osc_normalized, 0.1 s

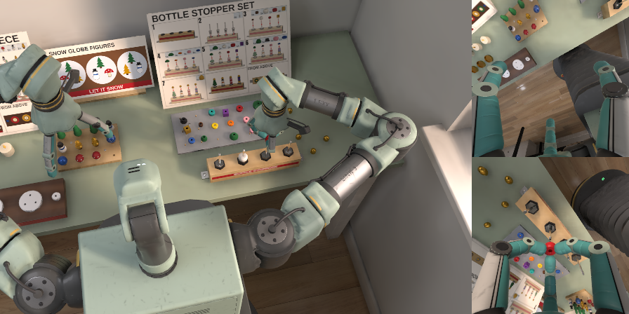R 389 -323 152, 0 0 -100, -35 94 0, 15, tips 0 -16 132, 13 8 132, -13 7 132. L 351 152 375, 0 0 -100, 0 -100 0, 142, tips 0 82 147, 71 -41 147, -71 -41 147. Base. Camera -248 -54 1315, 45 -13 -88, -22 -98 3

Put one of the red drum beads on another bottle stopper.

[0.000, -0.001, -0.048, 0.000, 0.000, 0.000, 1.00, 0.000, 0.000, 0.000, 0.000, 0.000, 0.000, 0.000, 0.000, 0.000, 0.000, 0.000, 0.000, 0.000, 0.000, 0.000, -1.00, 0.000, 0.000, 0.000, 0.000, 0.000, 0.000, 0.000, 0.000, 0.000, 0.000, 0.000, 0.000]
